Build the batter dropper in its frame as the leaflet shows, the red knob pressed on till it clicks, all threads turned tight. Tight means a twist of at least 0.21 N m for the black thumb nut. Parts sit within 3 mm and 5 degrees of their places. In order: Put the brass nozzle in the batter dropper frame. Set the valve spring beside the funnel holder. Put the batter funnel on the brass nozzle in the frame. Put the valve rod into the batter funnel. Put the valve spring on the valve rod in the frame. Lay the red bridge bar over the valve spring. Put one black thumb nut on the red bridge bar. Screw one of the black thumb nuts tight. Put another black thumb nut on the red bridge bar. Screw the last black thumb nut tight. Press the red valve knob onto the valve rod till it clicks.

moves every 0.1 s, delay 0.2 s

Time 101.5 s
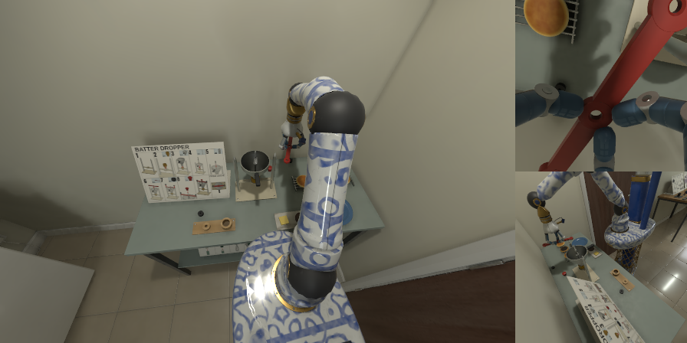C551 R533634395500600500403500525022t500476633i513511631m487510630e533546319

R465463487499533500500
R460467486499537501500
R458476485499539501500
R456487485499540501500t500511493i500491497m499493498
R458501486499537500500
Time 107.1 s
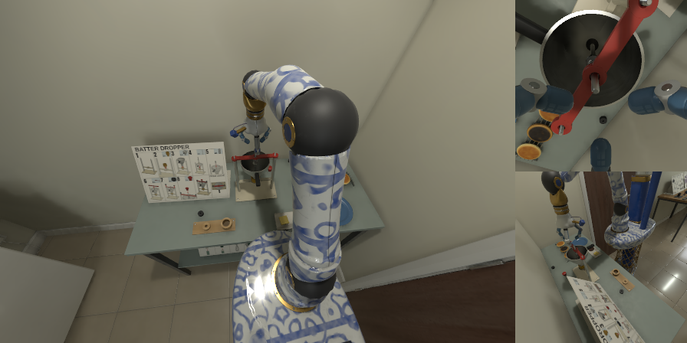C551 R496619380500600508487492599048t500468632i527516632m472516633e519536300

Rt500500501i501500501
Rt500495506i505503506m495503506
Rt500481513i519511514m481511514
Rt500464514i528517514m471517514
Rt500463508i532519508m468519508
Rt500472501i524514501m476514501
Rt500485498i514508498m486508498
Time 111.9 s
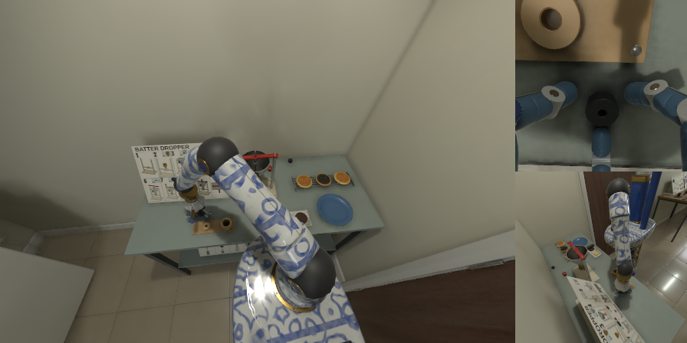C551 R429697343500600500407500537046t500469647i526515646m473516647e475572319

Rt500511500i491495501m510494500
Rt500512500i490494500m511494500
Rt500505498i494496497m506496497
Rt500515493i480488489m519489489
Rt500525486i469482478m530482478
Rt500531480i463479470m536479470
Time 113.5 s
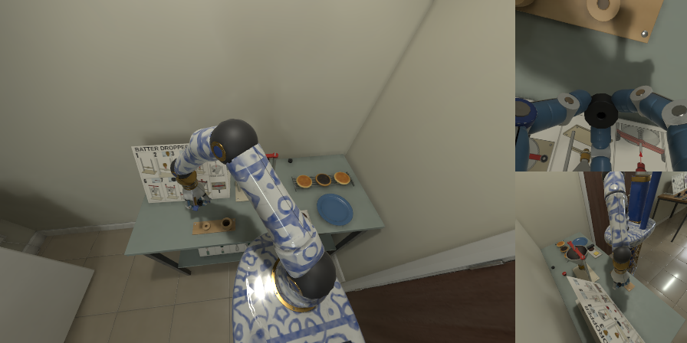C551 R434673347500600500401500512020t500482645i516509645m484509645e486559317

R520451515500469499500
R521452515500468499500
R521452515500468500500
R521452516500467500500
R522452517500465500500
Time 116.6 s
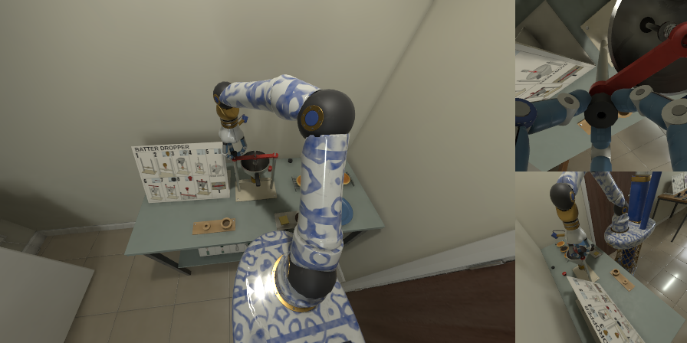C551 R474627377500600502548502412020t500482645i516509645m485509645e528545318

R500504500
hold
hold
Rt500517491i480487488m521489488
Rt500501500i499500500m501500500
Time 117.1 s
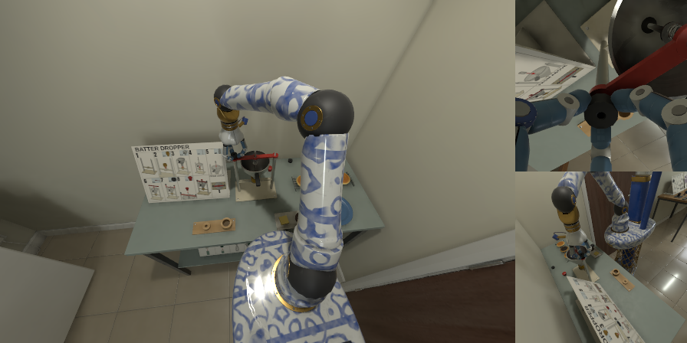C551 R474629377500600503548502412022t500481645i516509645m484509645e528545318

Rt500499500i501500500m499500500
Rt500499500i501500500m499501500
Rt500499499i501500499m499501499
Rt500498500i502501500m499501500
Rt500492500i507504500m493504500
Rt500491501i507504501m492505501
Rt500494501m494504501
Ri503502501
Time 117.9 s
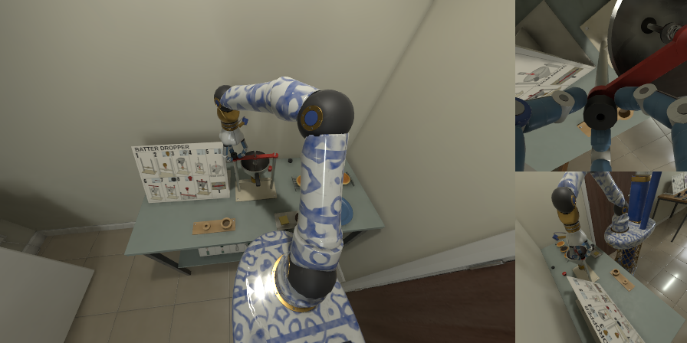C551 R474630377500600502548502412030t500476645i520511645m480511645e528546318

hold
R500499500
R500499500499500500500
R500498500
R500498500499500500500
R500498500499500500500
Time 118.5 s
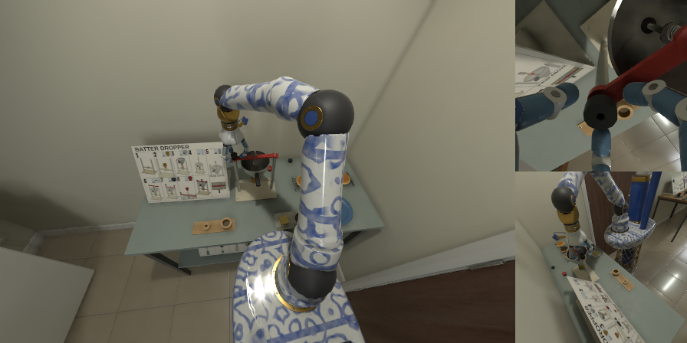C551 R474629377500600502548502412043t500470646i526515646m474515646e528546319

R500498500
R500498500499500500500
hold
hold
R500500500
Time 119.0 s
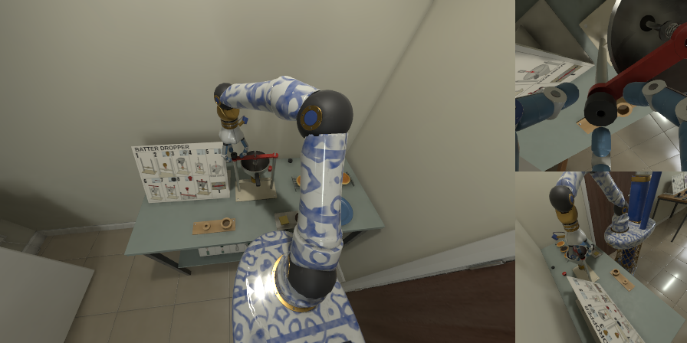C551 R474628377500600500548500412043t500470646i526515646m474515646e528546319

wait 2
R500500500500501500500t500505500i496498500m504497500
Rt500511500i491495500m509495500
Rt500511500i490494500m510494500
Rt500508497i490494496m510494496
Rt500518491i477487486m523487486
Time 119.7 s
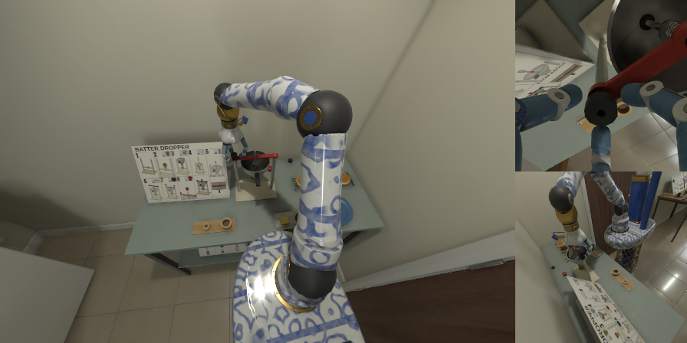C551 R474628377500600500547500412034t500476647i522513647m478513647e528546319

R500500500500502500500t500528482i467481473m533481473
R500499500500511500500i467481474
R500498500500523500500t500521488i474485482m525485482
R500498499500538500500t500520489m525485483
R500499499499549500500t500522488i472484480m527483481
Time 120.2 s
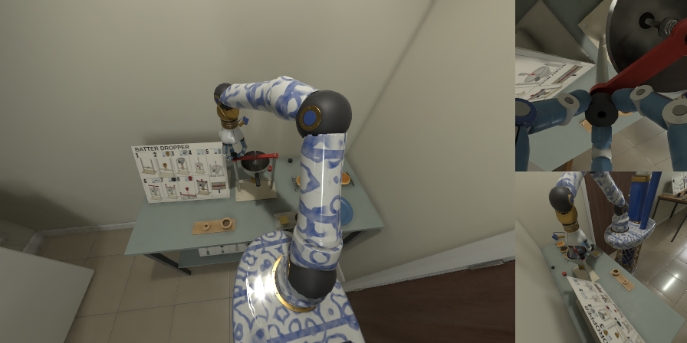C551 R474629377500600500541500409020t500482645i516509645m485510645e528546319

R500499500499554500500t500525485i469482476m530482477
R500499500499555499500t500528482i466481472m533480473
R500499499499556499500t500529481i464480470m534479471
R500499499499556500500
R500498499499555500500
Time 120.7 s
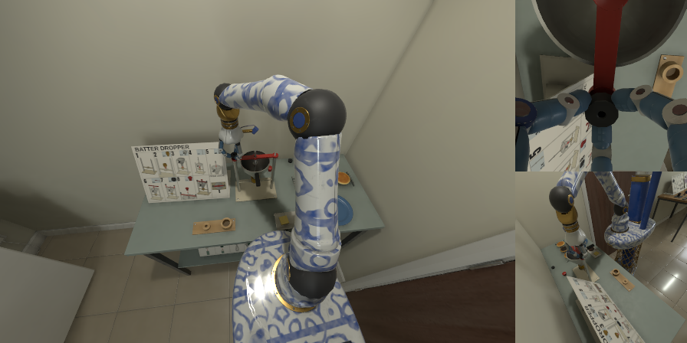C551 R474629377500600500456500410020t500482645i516509645m485509645e523544316

R500499500499554500500
R500499500500555500500
R499499500500555500500
R499499500499556500500
R499499500499555500500
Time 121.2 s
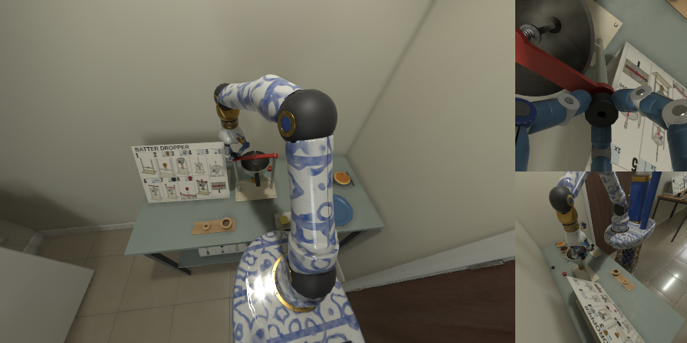C551 R474629377500600500400500492020t500482645i516509645m485509645e518542312

R499499500499556500500
R499499500499555500500
R499499500499555500500
R499499500500555500500
R499499500500555500500
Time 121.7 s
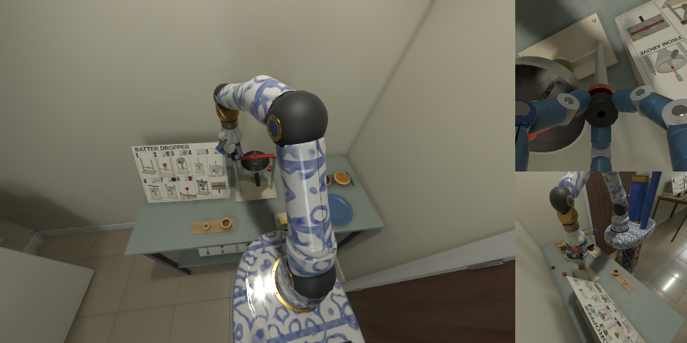C551 R474629377500600500443500582020t500482645i516509645m484509645e513542310

R499499500499555500500
R499499500499555500500
R499499500500555500500
R500499500500556500500
R500499500500555500500i466479471
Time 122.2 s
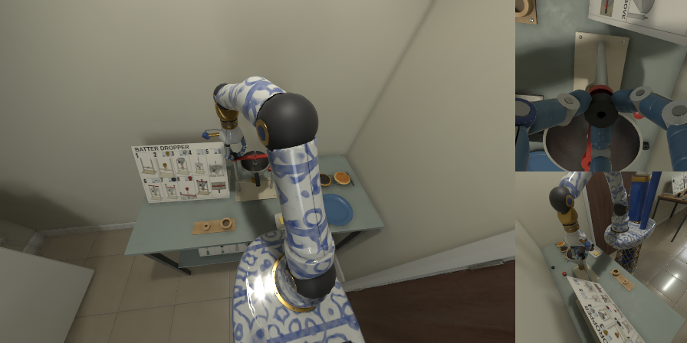C551 R474629377500600499540500592020t500482645i515509645m484509645e509542308

R499499500500555500500
R499499500500556500500
R499499500500556500500
R500499500500556500500
R500499500499555500500
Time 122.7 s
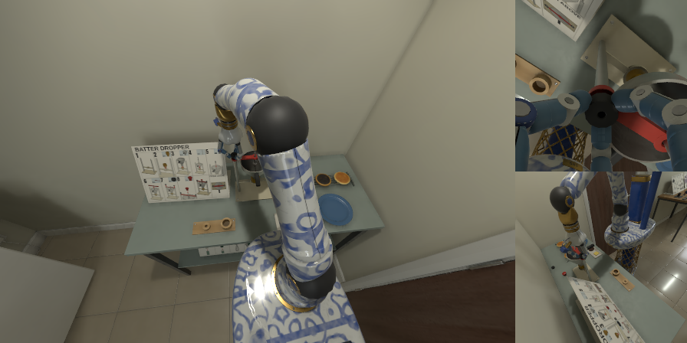C551 R474629377500600500599500512020t500482645i516509645m484509645e505542306

R500499500499553500500
R500499500500544500500
R499499500500532500500
R499499500500517500500
R500499500500506500500
